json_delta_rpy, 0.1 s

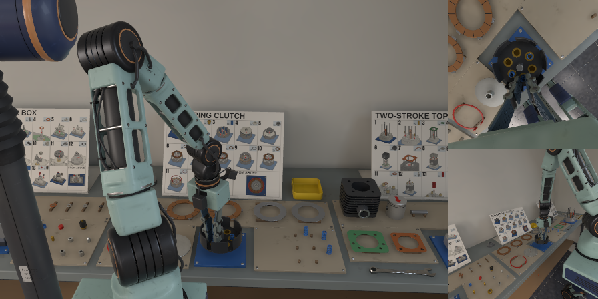R 367 -91 73, 5 -5 -100, -49 -87 1, 13. Base. Camera -544 -196 824, 88 7 -47, 7 -100 -2

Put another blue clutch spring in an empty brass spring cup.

{"arm": {"position": {"x": 0.0, "y": -0.1, "z": -2.1}, "grip": 0.05}}
